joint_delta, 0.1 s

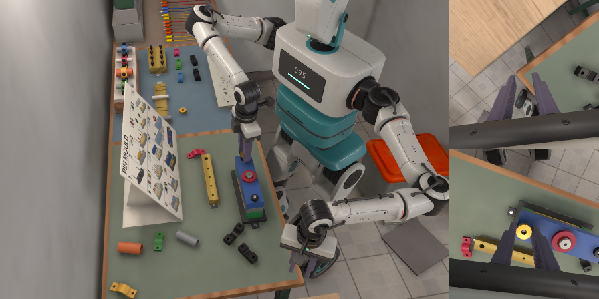R joints 114 11 -107 106 -69 72 103, 360 7 123, 0 0 -100, 26 97 0, 28. L joints 82 67 -79 91 87 -94 -121, 471 414 89, 0 0 -100, 57 -82 0, 31. Torso joints 371. Base. Camera 933 717 1110, -39 -56 -73, -82 57 0

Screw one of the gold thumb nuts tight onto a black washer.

R527489474499521476761472 L500500500499500500500500 B500500500
